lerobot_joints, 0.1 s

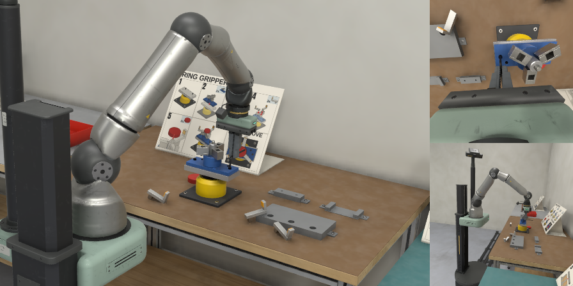R joints 31 35 33 97 -20 54 5, 572 -60 995, 1 4 -100, -6 100 4, 4. Torso joints 552. Base. Camera -1106 -1050 1691, 80 50 -32, 55 -84 4
{"j1.pos": 31.2, "j2.pos": 34.8, "j3.pos": 32.8, "j4.pos": 97.1, "j5.pos": -19.8, "j6.pos": 54.0, "j7.pos": 4.9, "grip.pos": 3, "t1.pos": 552.3, "forward.pos": 0.0, "left.pos": 0.0, "turn_left.pos": 0.0}

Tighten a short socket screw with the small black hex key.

{"j1.pos": 30.1, "j2.pos": 34.5, "j3.pos": 30.9, "j4.pos": 97.3, "j5.pos": -18.6, "j6.pos": 53.1, "j7.pos": 10.8, "grip.pos": 0, "t1.pos": 552.1, "forward.pos": 0.0, "left.pos": 0.1, "turn_left.pos": 0.0}
